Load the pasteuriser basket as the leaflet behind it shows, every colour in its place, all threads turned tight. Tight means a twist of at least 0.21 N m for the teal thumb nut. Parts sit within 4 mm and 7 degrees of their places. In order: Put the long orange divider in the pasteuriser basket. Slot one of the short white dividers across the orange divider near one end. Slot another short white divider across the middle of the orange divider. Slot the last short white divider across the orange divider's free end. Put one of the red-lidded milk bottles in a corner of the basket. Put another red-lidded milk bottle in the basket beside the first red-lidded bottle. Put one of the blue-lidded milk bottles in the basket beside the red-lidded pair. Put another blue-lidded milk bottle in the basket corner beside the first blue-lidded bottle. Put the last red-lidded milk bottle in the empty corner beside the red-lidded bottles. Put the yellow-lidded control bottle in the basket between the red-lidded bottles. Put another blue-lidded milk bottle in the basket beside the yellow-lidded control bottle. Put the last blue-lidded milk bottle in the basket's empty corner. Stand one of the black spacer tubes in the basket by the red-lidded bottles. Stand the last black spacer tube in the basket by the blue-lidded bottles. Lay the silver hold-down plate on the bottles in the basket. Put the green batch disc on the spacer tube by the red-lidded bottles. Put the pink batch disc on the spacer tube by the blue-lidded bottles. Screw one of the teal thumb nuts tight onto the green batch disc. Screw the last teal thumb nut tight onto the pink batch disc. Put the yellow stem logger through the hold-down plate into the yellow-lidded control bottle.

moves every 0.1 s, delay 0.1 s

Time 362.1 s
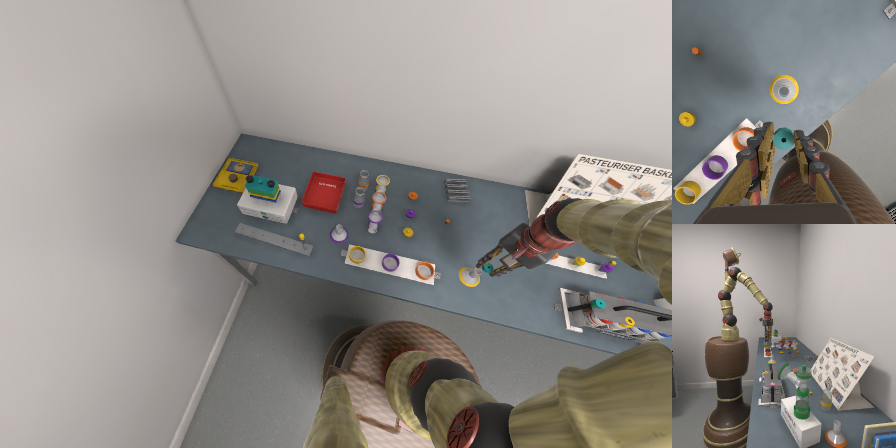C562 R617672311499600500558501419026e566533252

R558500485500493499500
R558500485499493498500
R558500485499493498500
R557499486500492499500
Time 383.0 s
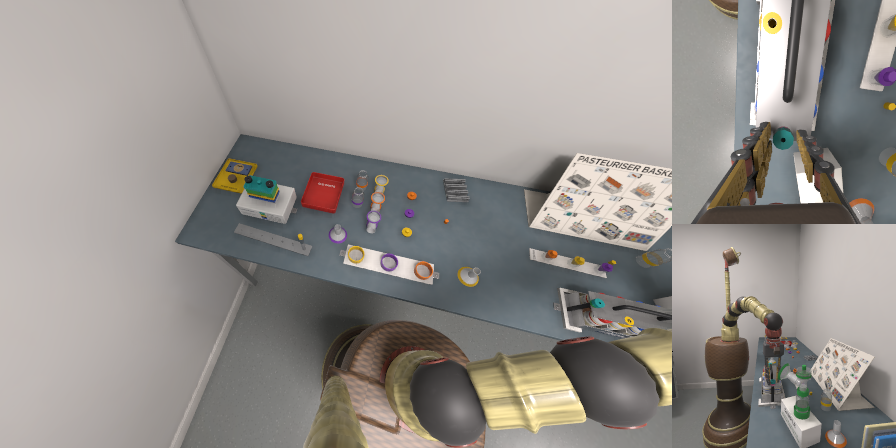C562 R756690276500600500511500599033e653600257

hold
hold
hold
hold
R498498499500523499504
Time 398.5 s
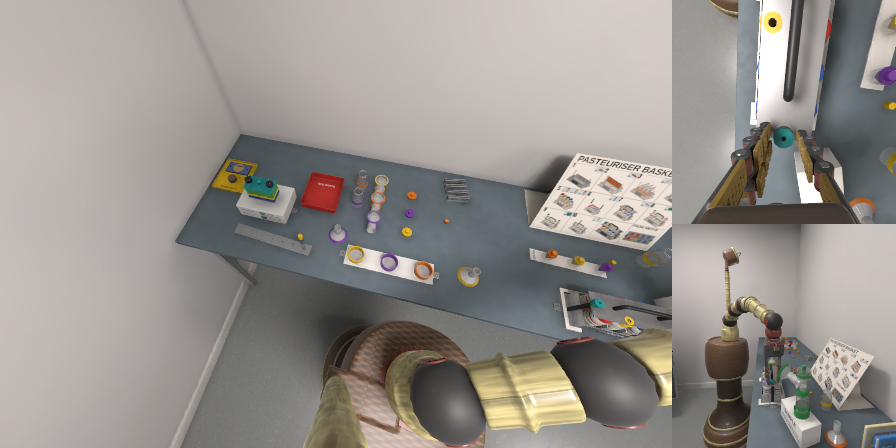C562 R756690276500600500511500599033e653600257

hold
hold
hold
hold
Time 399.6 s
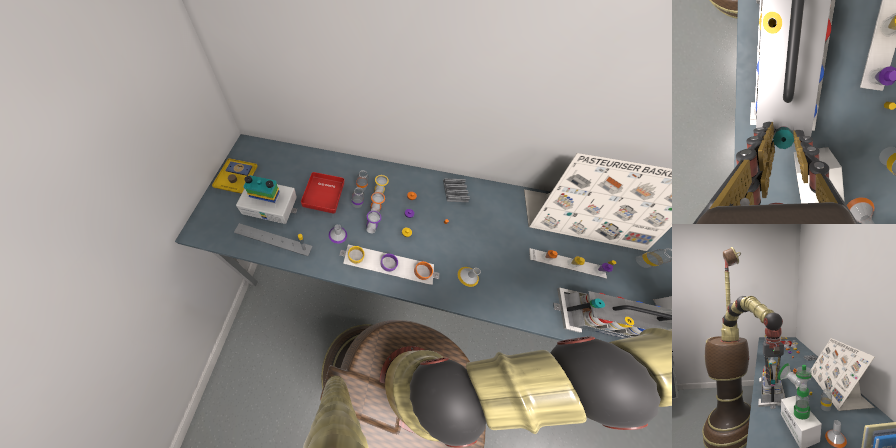C562 R756690276501600500511500599026e653599257

R498498499501545500500
R498498499501557500500
R498498499500557500500
R498498499500557500500
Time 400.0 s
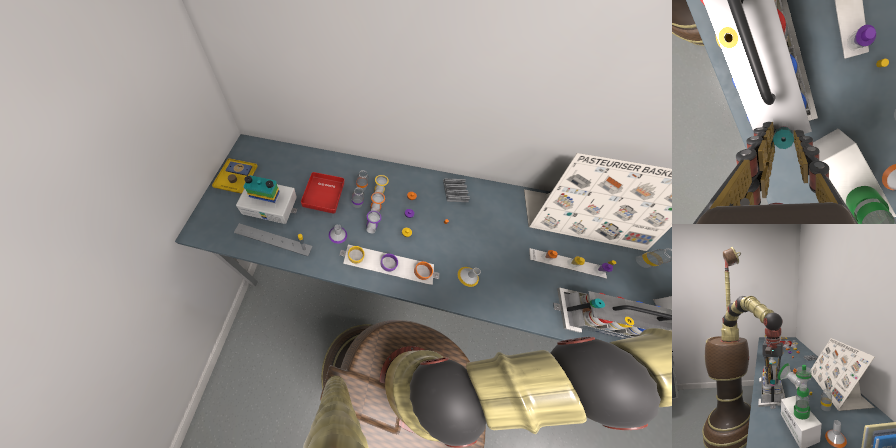C562 R756690276501600500557499582026e653599256

R498498499500557500500
R498498499501558500500
R498498499501558500500
R498498499501558500500
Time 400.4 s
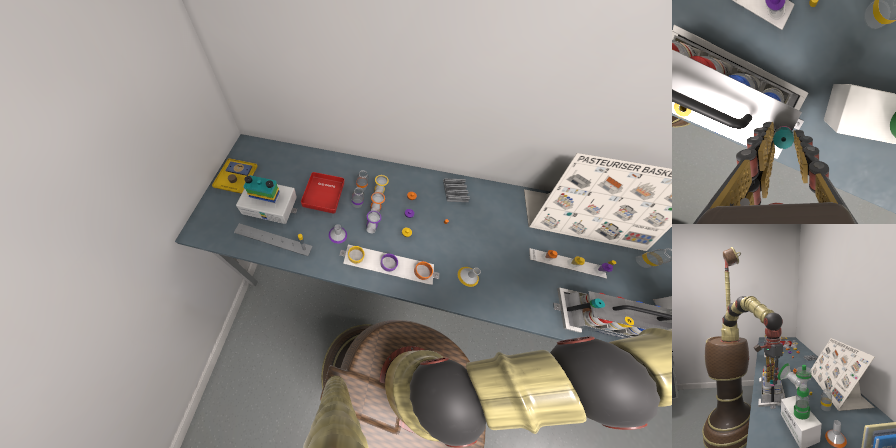C562 R756690276501600500599499515025e653599257

R498498499500557500500
R498498499500557500500
R497498499500558500500
R497497499501558500500
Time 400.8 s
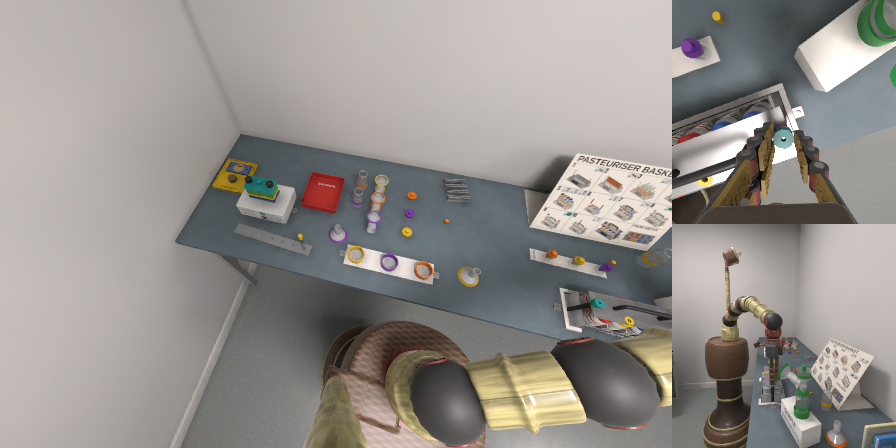C562 R756690276501600500579499438025e653600257

R497497499501558500500
R498497499501557500500
R498497500501555500500
R498497500501543500500
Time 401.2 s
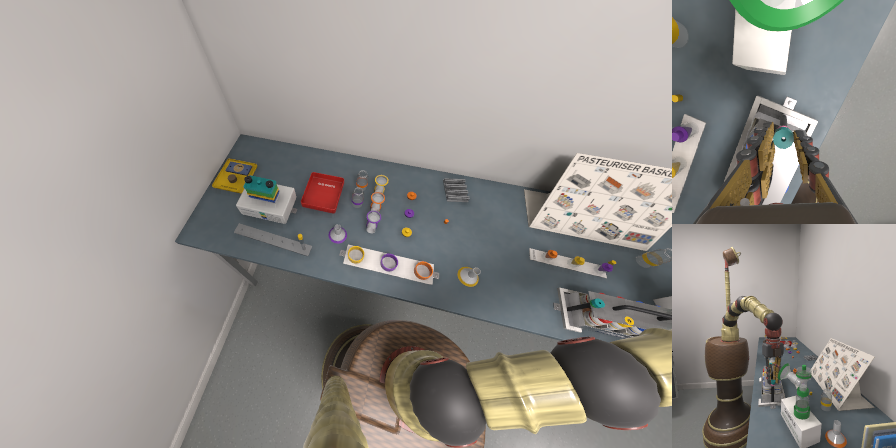C562 R756690276501600500509500400025e653599257

R498497500501529500500
R498497500501521500500
R498497499501519500500
R498497499501519500500
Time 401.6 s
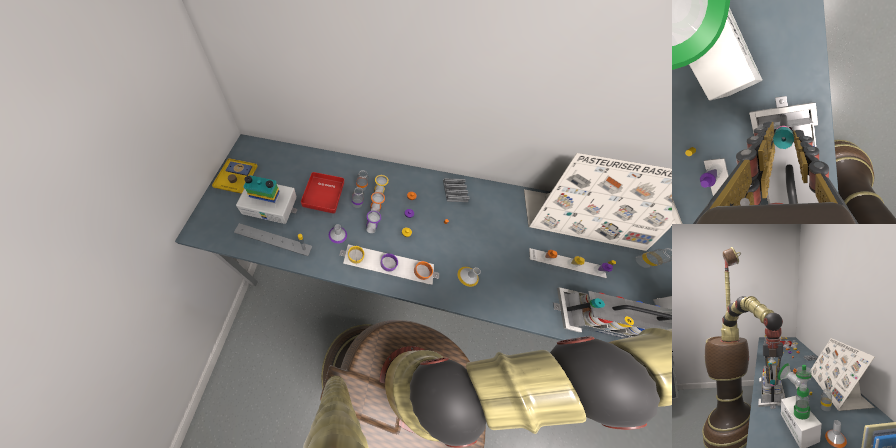C562 R756690276500600500462500408025e653600257

R498497499500521500500
R498497500500534500500
R498497500500547499500
R498497500500555499500
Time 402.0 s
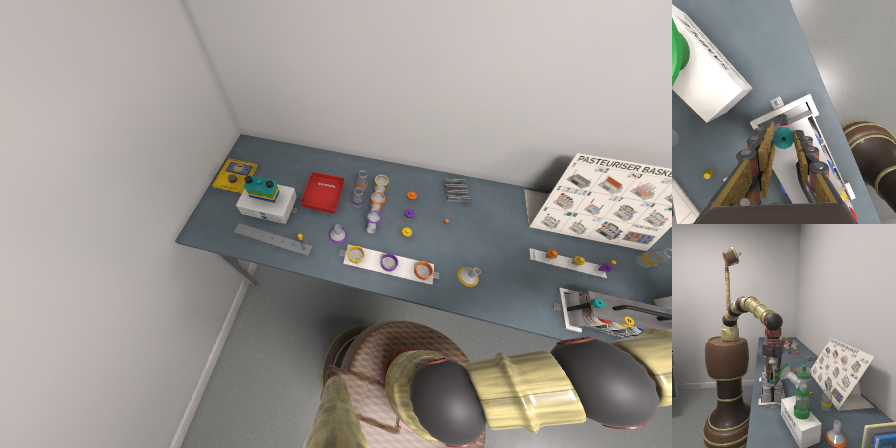C562 R756690276500600500432500426025e653600257

R498497500500557500500
R498497500501558500500
R498497499501555500500
R498497499500543499500
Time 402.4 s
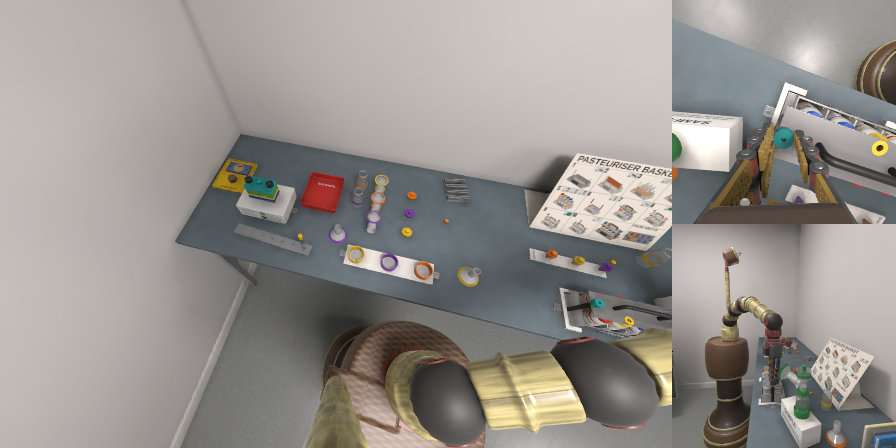C562 R756690276500600500400500496025e653600257

R497498499500485500500
R497498499
hold
R497498499500498500500
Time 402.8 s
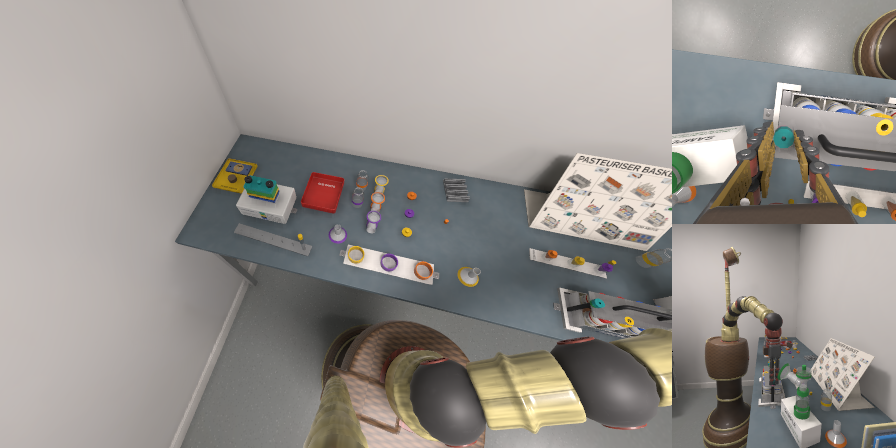C562 R756690276500600500400500504026e653600257

hold
R497498499500504500500
R497498499500515500500
R497498499500524500500
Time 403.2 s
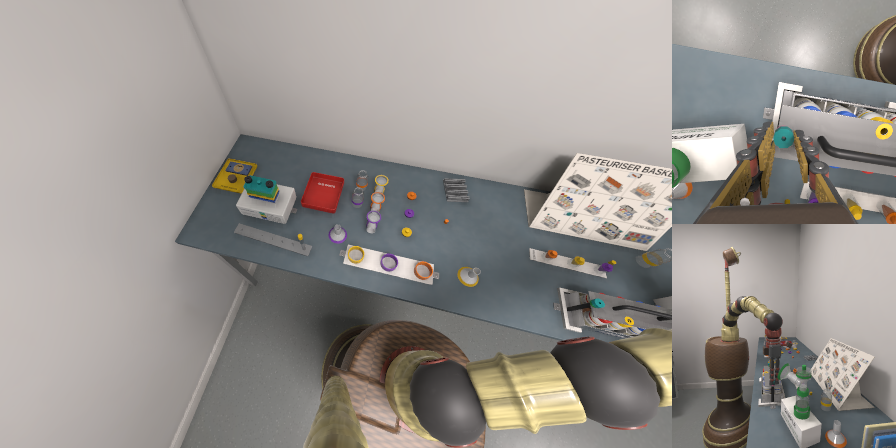C562 R755690276500600500400500506025e653599257

R497498499500525500500
R497498499500522500500
R497498499500519500500
R497498499500514500500
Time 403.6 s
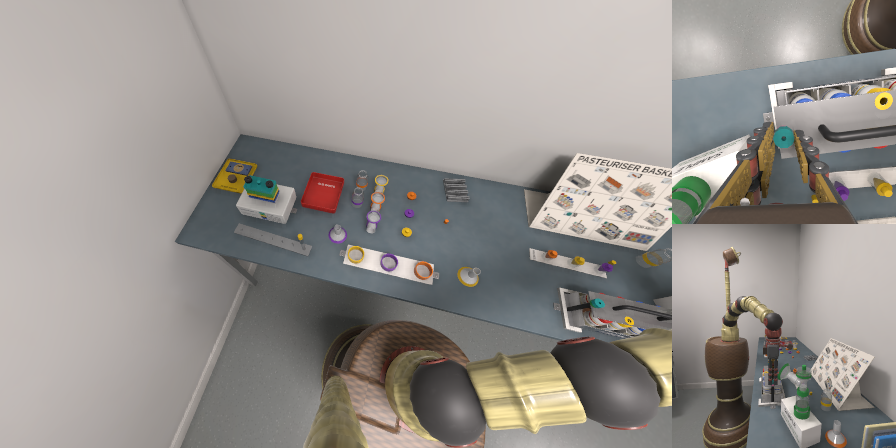C562 R755690276500600500407500537026e653599257

R497498499500508500500
hold
hold
R497498499500502501510
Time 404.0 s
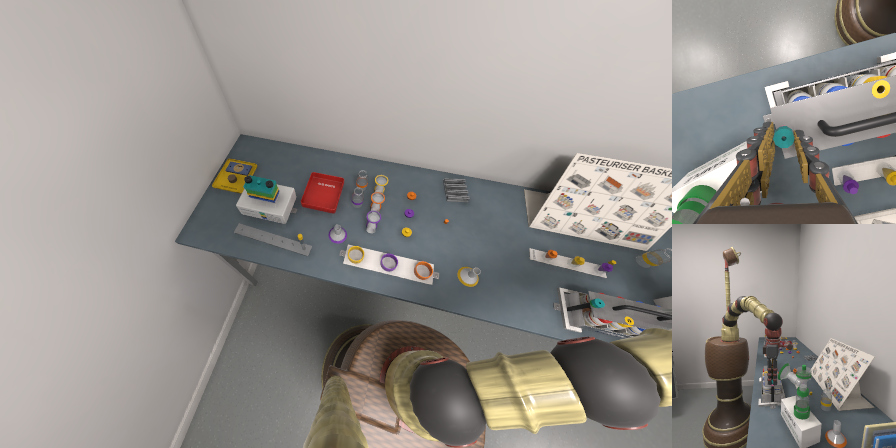C562 R755690276501600500411500545026e653599257

R497498499500501501508
R497498499500501500500
hold
R497498499
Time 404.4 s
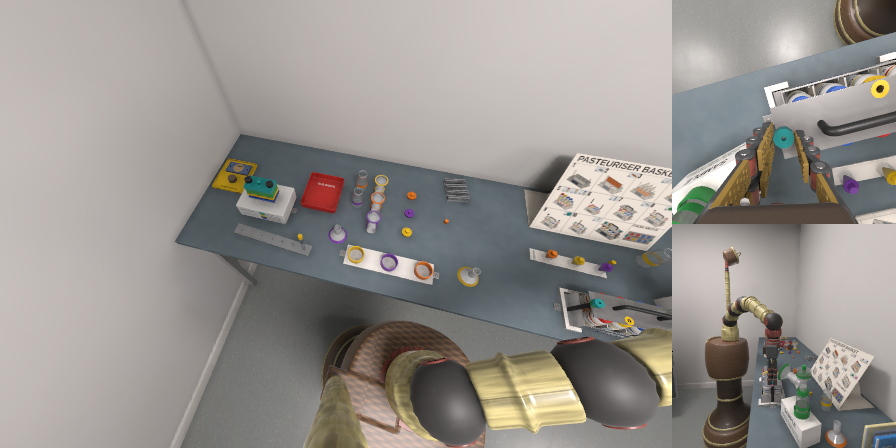C562 R755690276500600500411500545030e653600257

hold
hold
hold
hold
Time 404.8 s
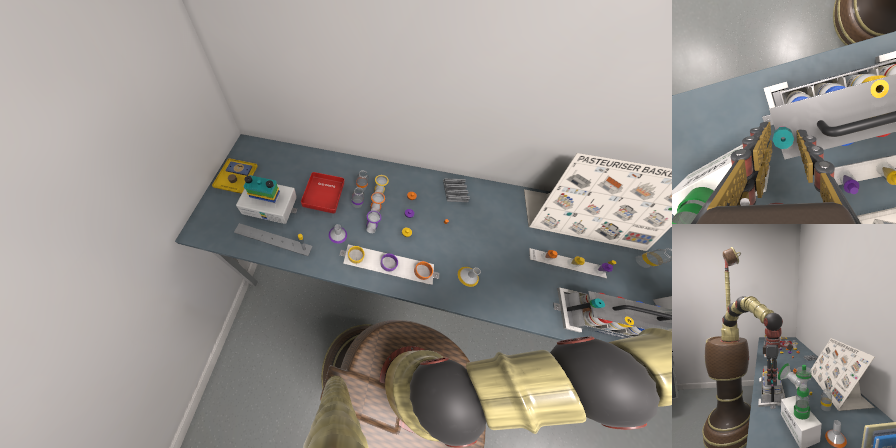C562 R755690276500600500411500546034e653600257

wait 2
R498486499
R495473500
R484463502500497500500
R469465506500494500496
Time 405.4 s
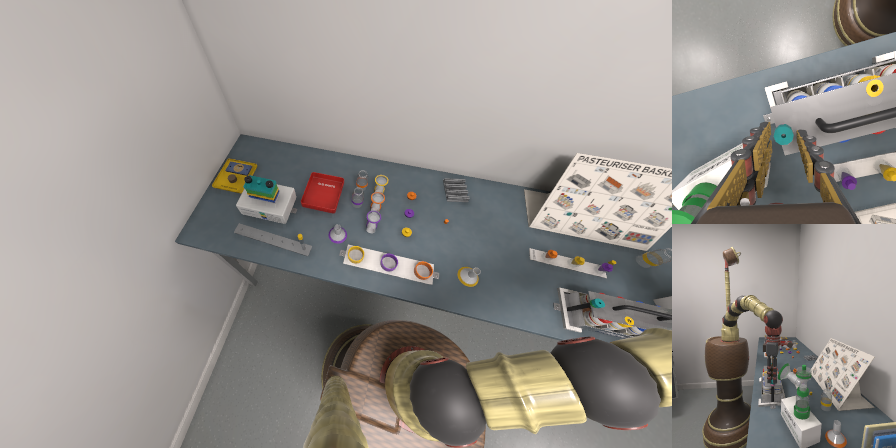C562 R755685276500600500411500546034e652597256

R455476510500491500500
R446488512500489500500
R442498512500488501500
R443499513500488501500
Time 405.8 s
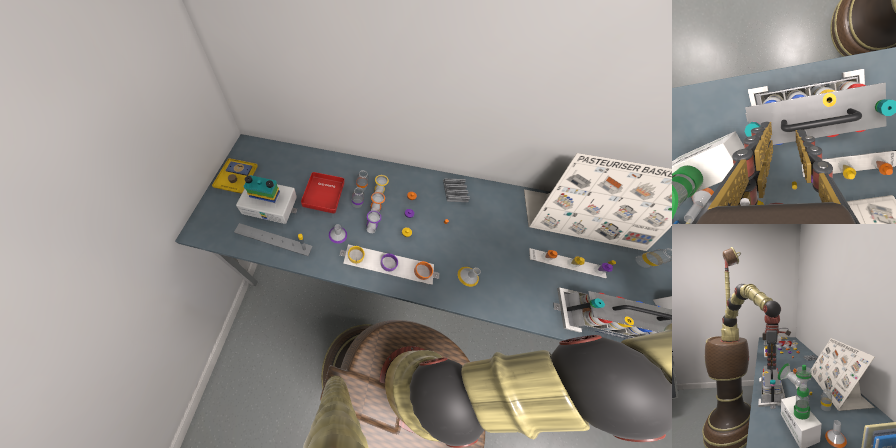C562 R740676280501600500406501535030e640576258

R443499513500488501500
R442499513500488501500
R442498513500488501500
R442498513500488501500
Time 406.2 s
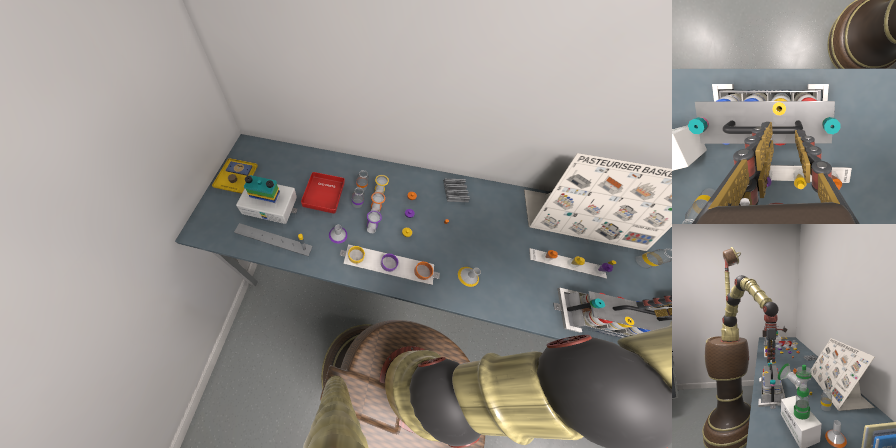C562 R717676286501600500402501519030e625560259

R443498513500488501500
R443498513500489501500
R443499513500489501500
R443499513500488501500
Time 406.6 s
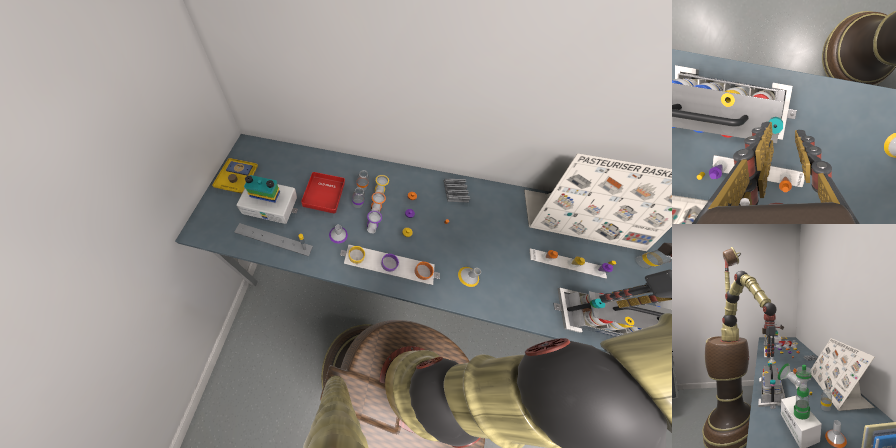C562 R694677291501600500400501502030e611550260

R443499513500488501500
R443499513500488501500
R443499513500488501500
R443500513500488501500
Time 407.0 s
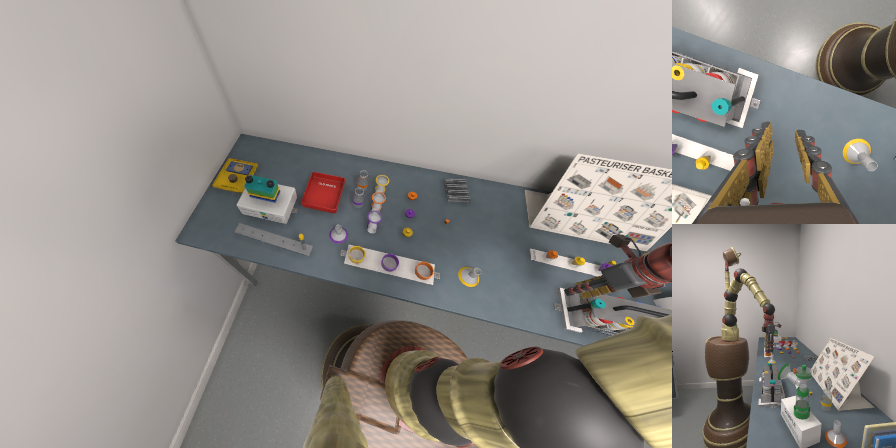C562 R672677297501600500401501485030e597542260

R443499513501488501500
R443499513501488501500
R443499513500488501500
R443499513500488501500
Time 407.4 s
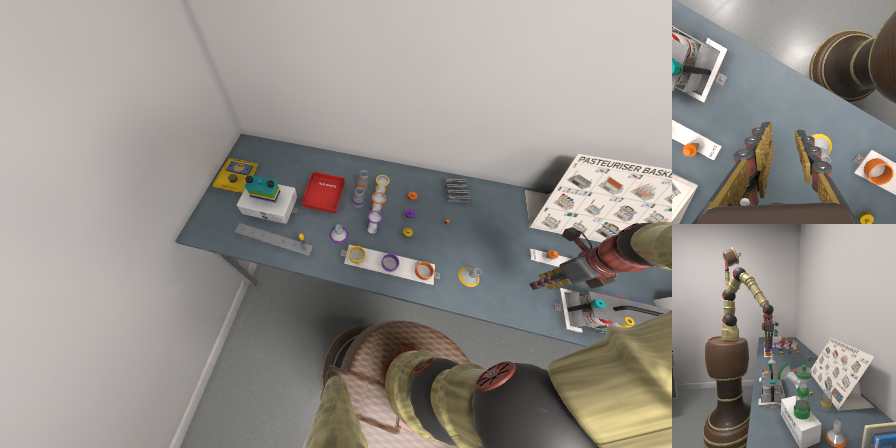C562 R649677302501600500405501468030e583537258

R443499514500488501500
R443500514500489501500
R443500513500489501500
R444500513501488501500
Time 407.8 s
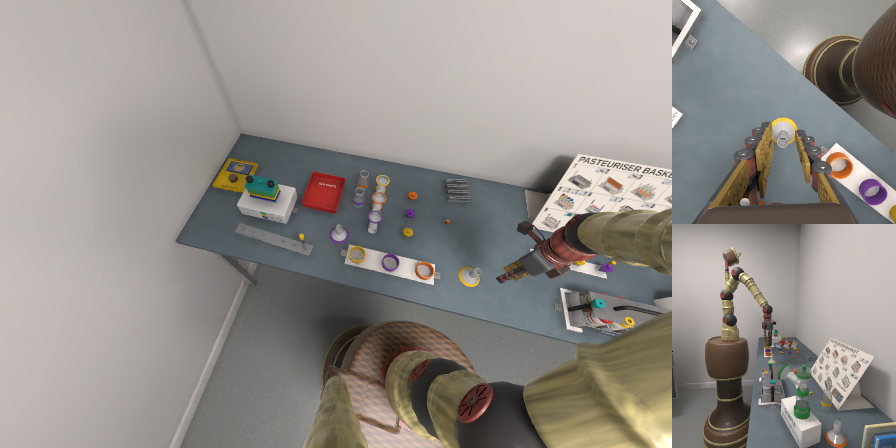C562 R626678308501600499412501453030e572534256

R444499514501488502500
R444499514501488502500
R444499514500488501500
R444500514500488501500
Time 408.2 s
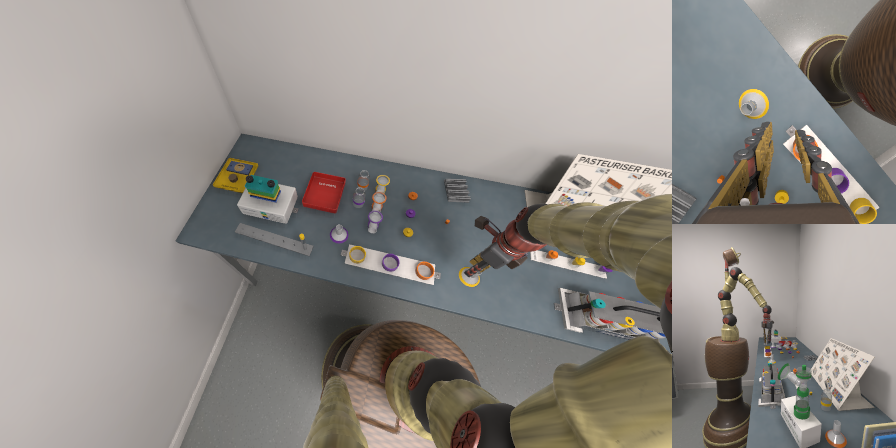C562 R603678314501600500421501439030e563533253

R444500514500488502500
R444499514501488502500
R444499514501488502500
R444499514501489502500
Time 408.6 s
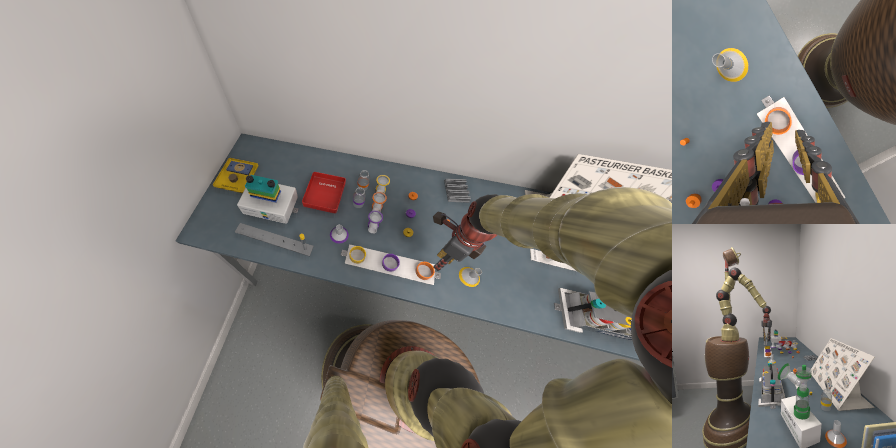C562 R580678319502600499433501426030e557532252

R444500514500489502500
R444499514500488502500
R444499514500488502500
R444499514501488502500
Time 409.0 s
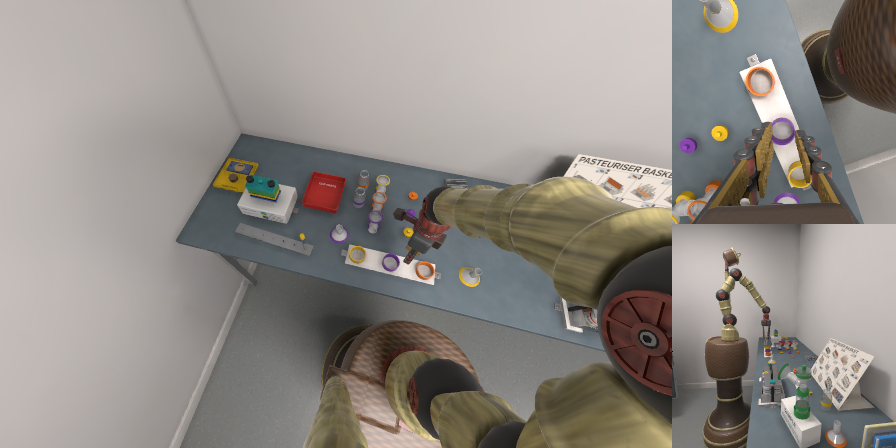C562 R557679325501600499446500416030e553532254

R444499514501488502500
R444500514500488501500
R444499515500488501500
R444499515500488502500
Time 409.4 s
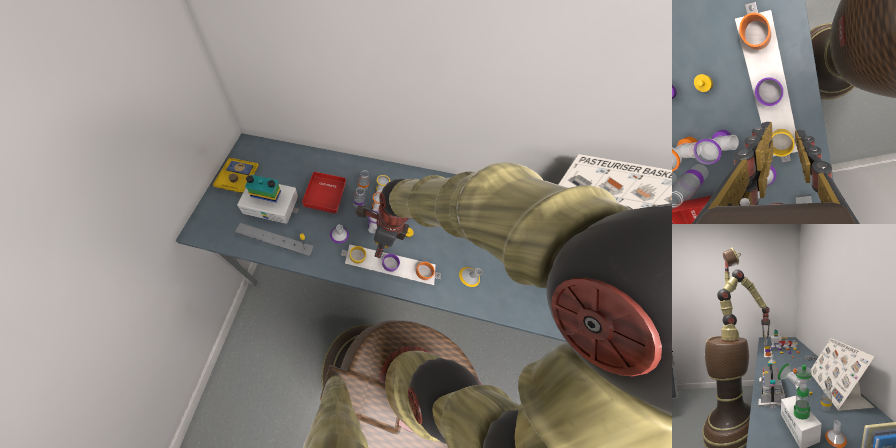C562 R532679331502600500463500407030e546534262

R444499514500488502500
R444499514500489502500
R443499515500488502500
R443499515500488502500
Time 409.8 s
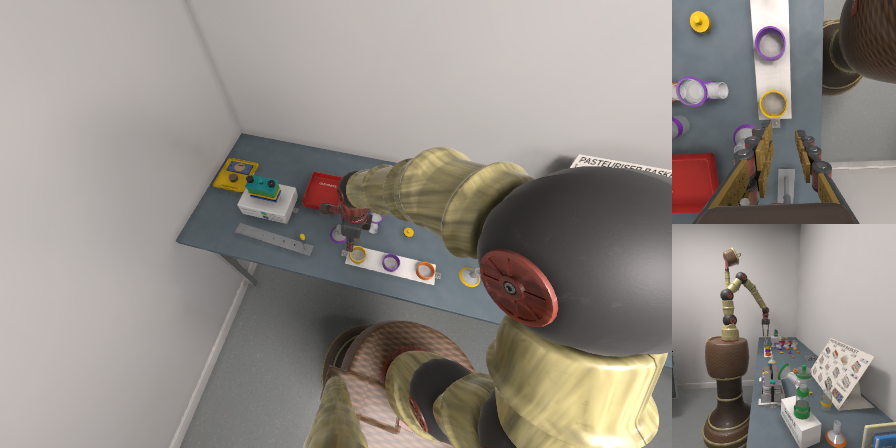C562 R512680336501600500477500403030e540536268

R443499514501488501500
R444499514501489501500
R449499513500489501500
R455499512500490502500
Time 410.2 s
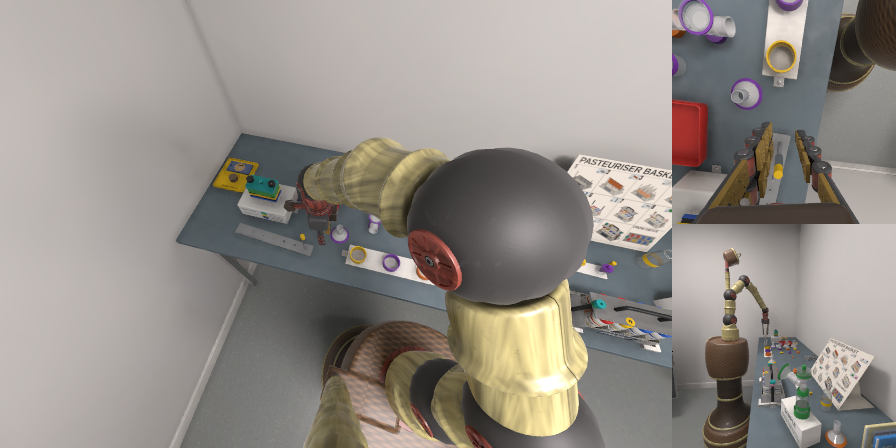C562 R489680341501600500494500400030e529540275

R466498509500493502500
R476498506501495501500
R488498503
hold
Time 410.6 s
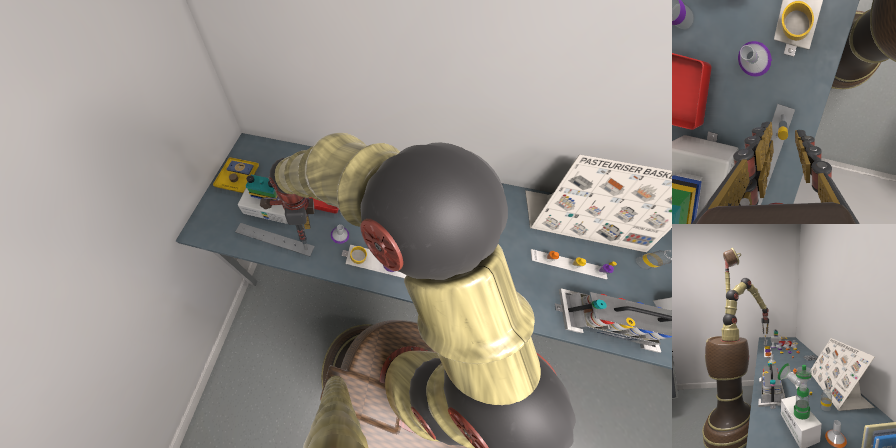C562 R475680345501600500505500400030e522543279

hold
hold
hold
hold
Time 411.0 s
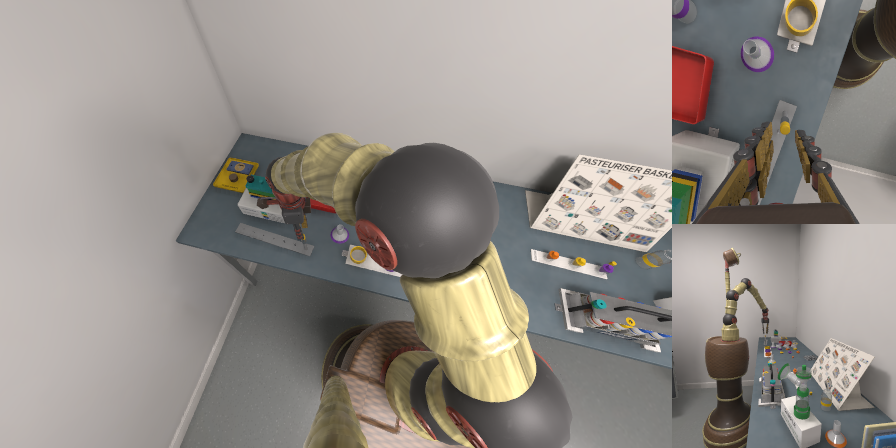C562 R473680345500600500506500400030e521544279

R502498499
R503498499
hold
hold
hold
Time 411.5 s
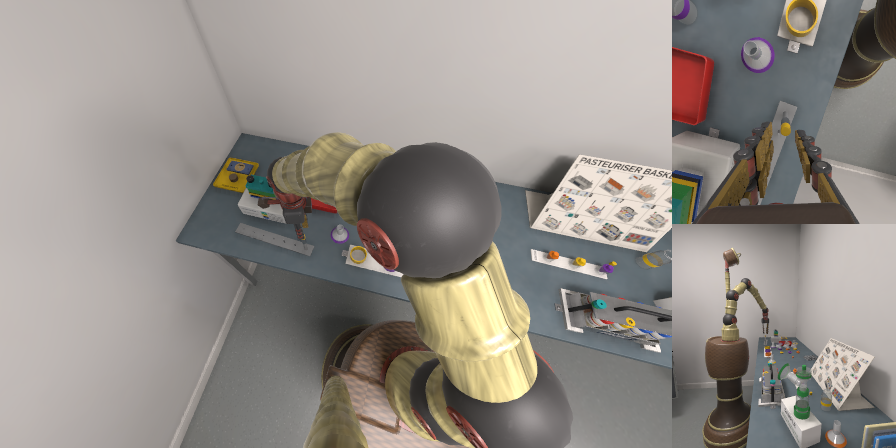C562 R474680346500600500506500400030e522544279

R500507497
R500516496499500501479
R501520496
R501516498500500500500
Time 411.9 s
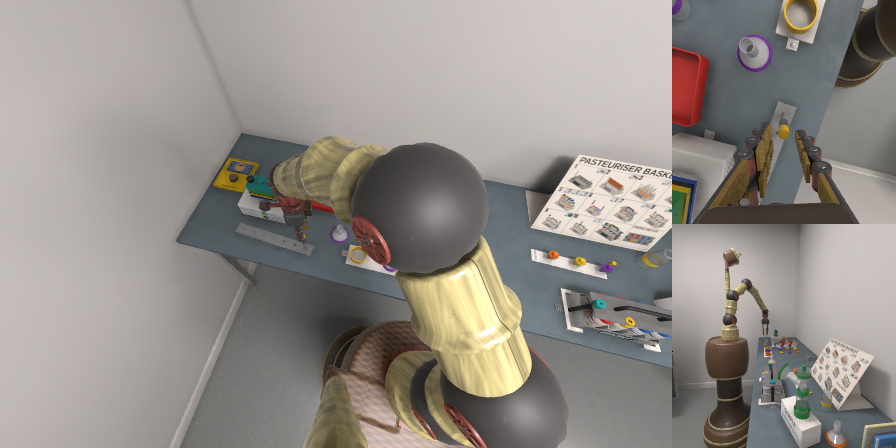C562 R474685345500600499506499400030e521545281

R501508499
hold
hold
hold
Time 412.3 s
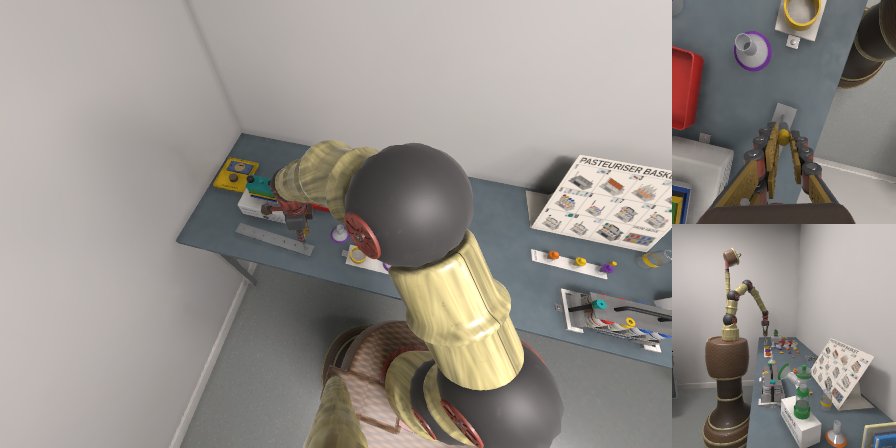C562 R474688345500600500506500400014e519547283

hold
hold
R500486499
R501472499
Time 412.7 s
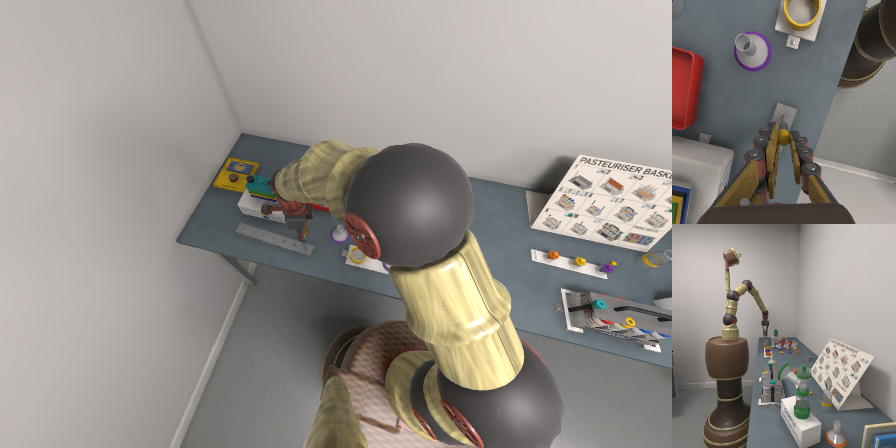C562 R474688345500600500506500400013e519547283

R501455499
R503447497
R512446495500498500500
R525454492500495500500
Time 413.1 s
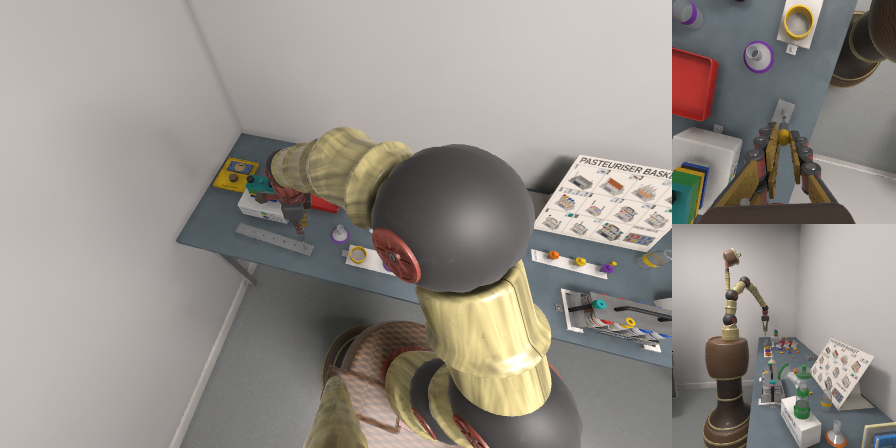C562 R474670345500600500506500400013e524541276

R540471489499492500500
R552486485499491499500
R557496483500490499500
R557497483500490499500
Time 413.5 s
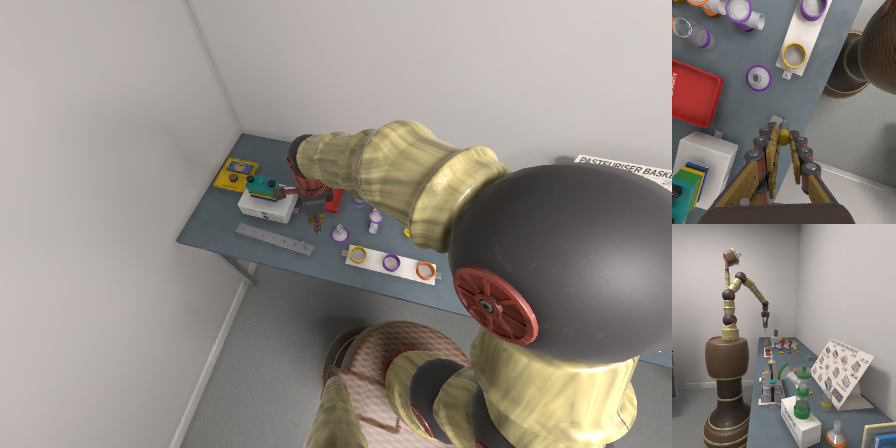C562 R494660340499600500519500402013e538533263

R557496483500490499500
R557496484500489499500
R558496484500489499500
R558497483500489499500
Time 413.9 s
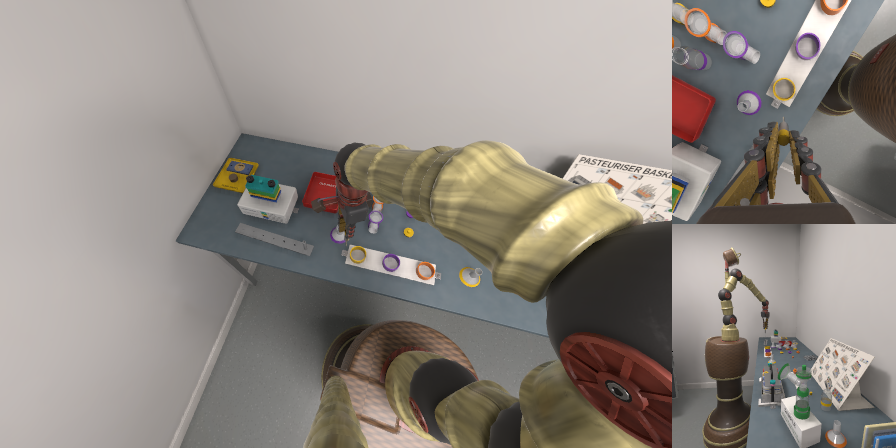C562 R516659334498600500534501406013e547530252

R558497483500490498500
R557497483500490498500
R557496483499490498500
R558496483499489499500
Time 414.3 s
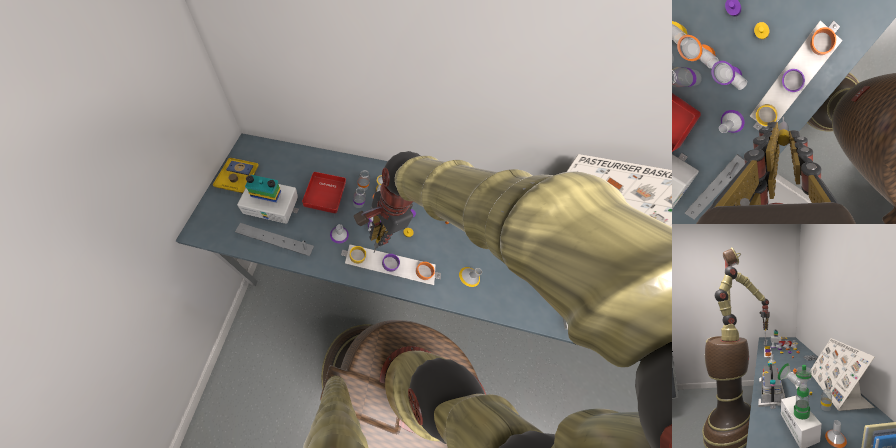C562 R536658328499600500545501411013e551529244

R558496483500489499500
R558497483500489498500
R557497483500490498500
R557496484500490498500
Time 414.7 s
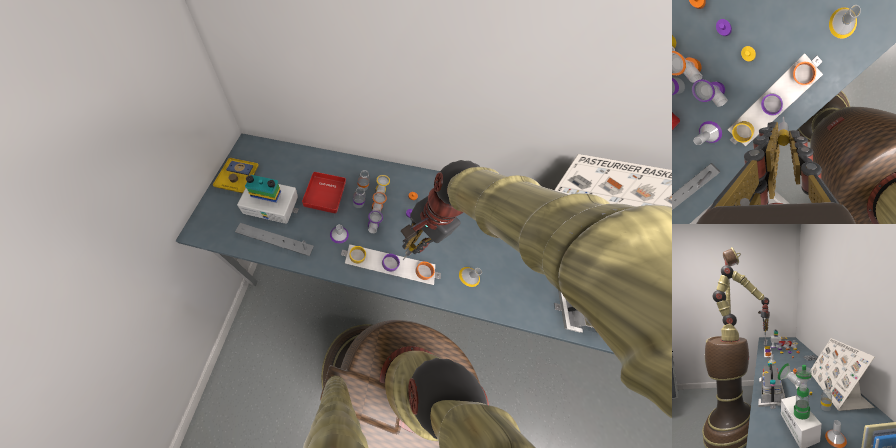C562 R559657322499600500558501419013e552529236

R558496484500490498500
R558497484499489498500
R558497483499489499500
R558496483500489499500
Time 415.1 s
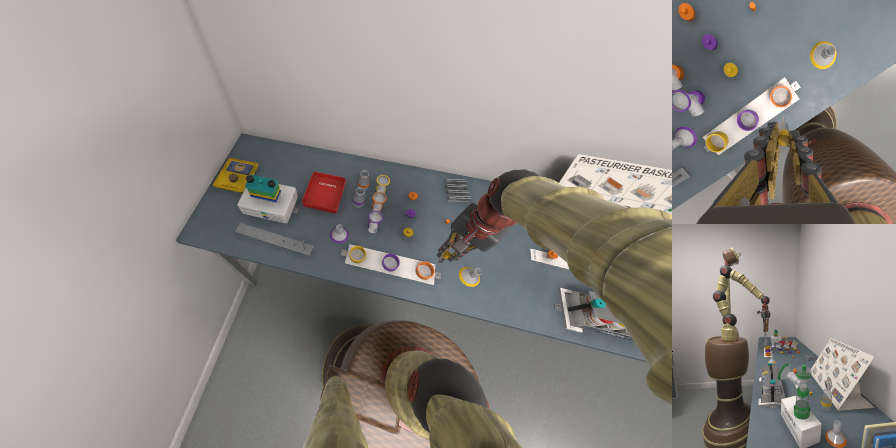C562 R585656315498600500571501429013e552529236

R558496483500490498500
R558496483500490498500
R558496484499490498500
R559496484499489498500
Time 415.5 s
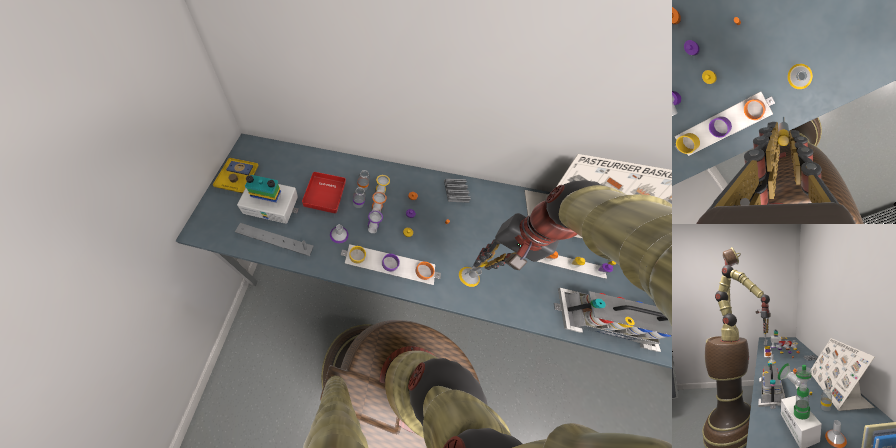C562 R605655309498600501579502439013e553528238

R558497484499489498500
R558497483500489499500
R558496483500490499500
R558496483500490499500
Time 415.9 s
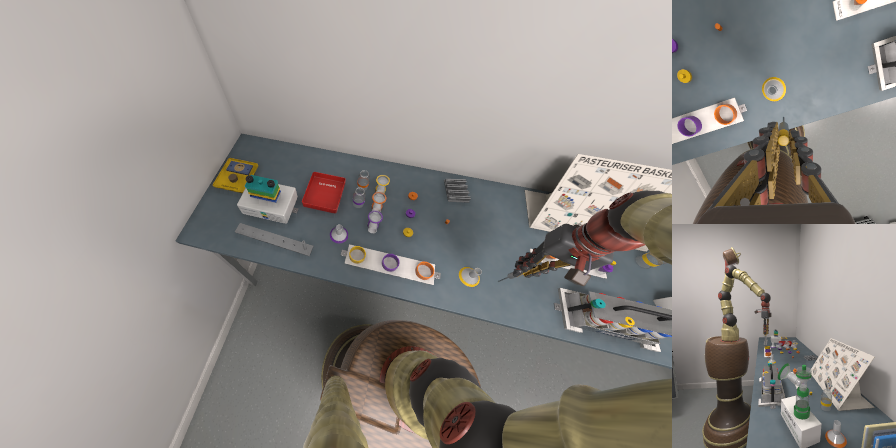C562 R628654303498600500587502451013e560529244

R557497483499489498500
R557497484499489498500
R557496484500490498500
R557496484500490499500
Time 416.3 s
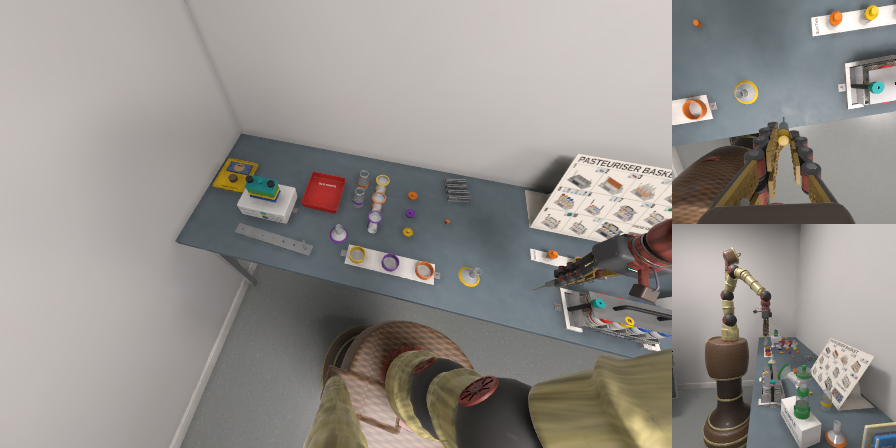C562 R651653297499600500594501465013e572531250

R557496483500489499500
R557497483499489499500
R557497484500490498500
R556496484500490498500
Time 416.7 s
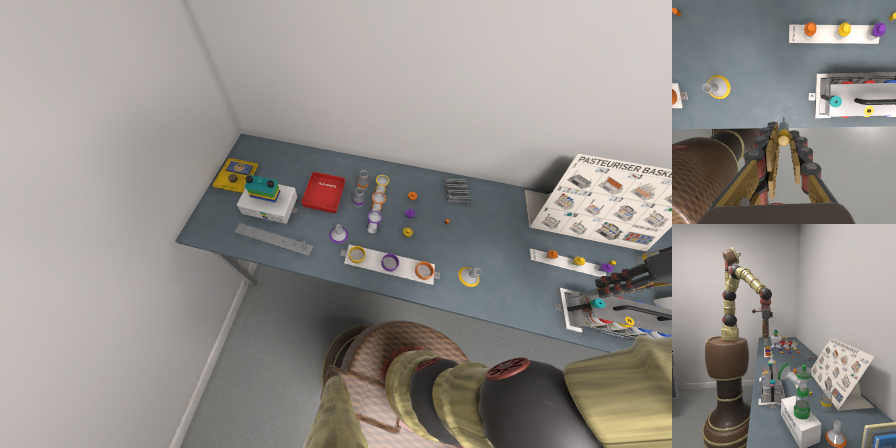C562 R674652290499600500598501479013e587535253

R556496484500490499500
R556496484499489499500
R556497484500489499500
R556497484500490498500
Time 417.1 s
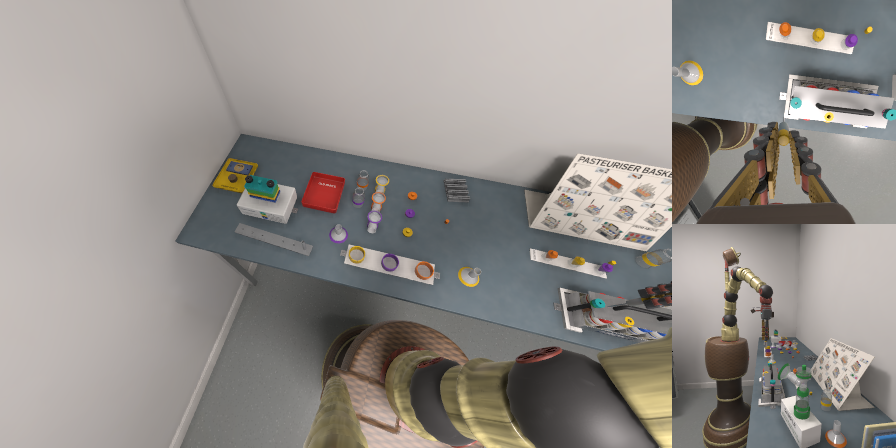C562 R697651284499600500600501494013e603541254

R555498484500490498500
R552502485500490499500
R535516489500493499500
R517530494
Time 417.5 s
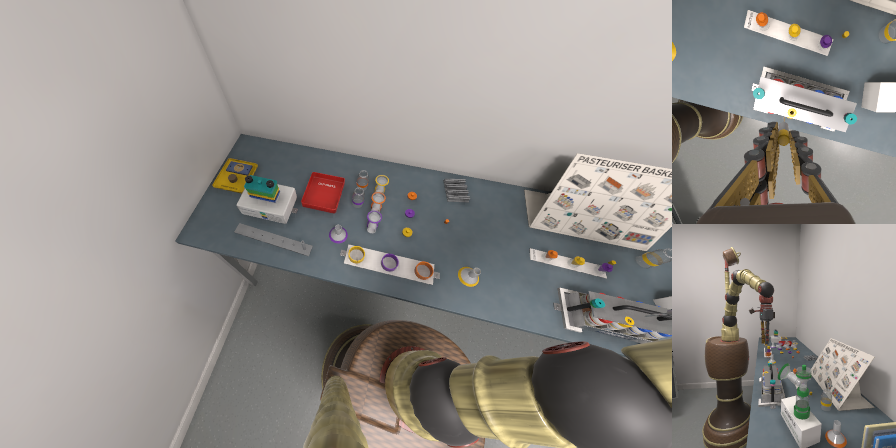C562 R719652278499600500600501508013e619551254

R502532498
R498522500
R498511500
hold
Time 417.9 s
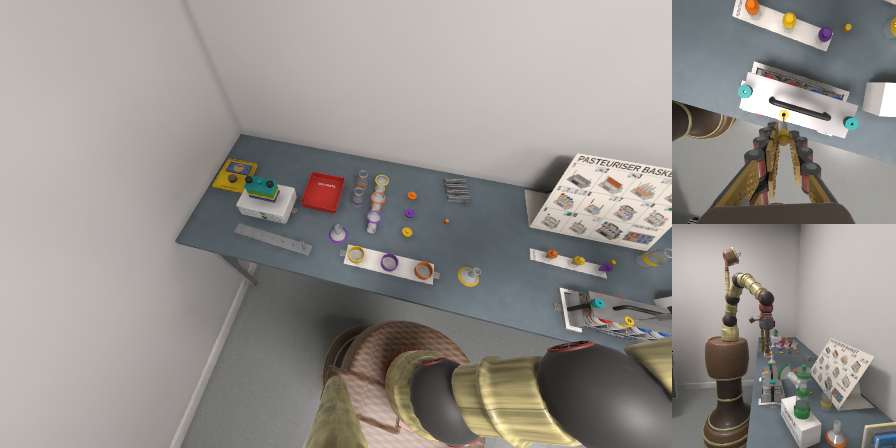C562 R721663278500600500600500509013e624557255

hold
hold
hold
hold
R497497499
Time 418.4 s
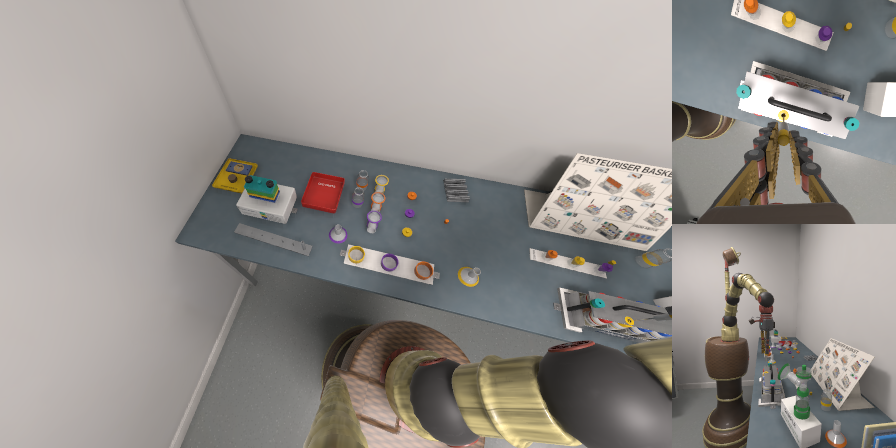C562 R721664278500600500600500509013e625557255

R496497499
hold
hold
hold
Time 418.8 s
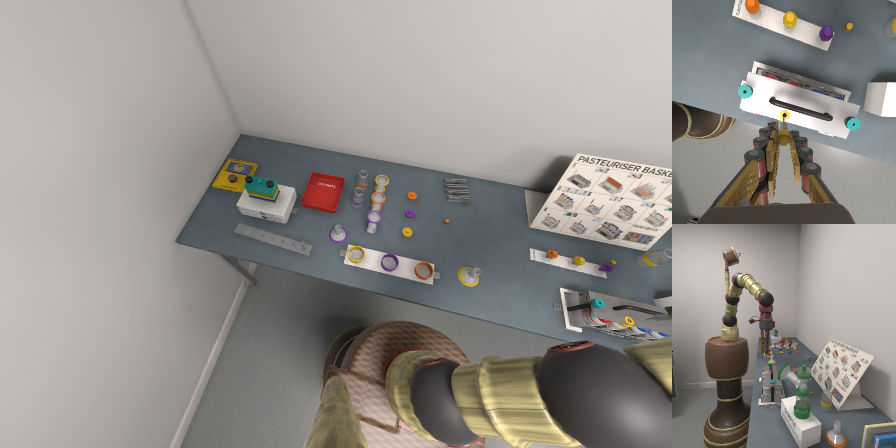C562 R720664278500600500600500509013e624557255

hold
R499499500500499500500
R499500500
R499501500
R499502500
R499503500
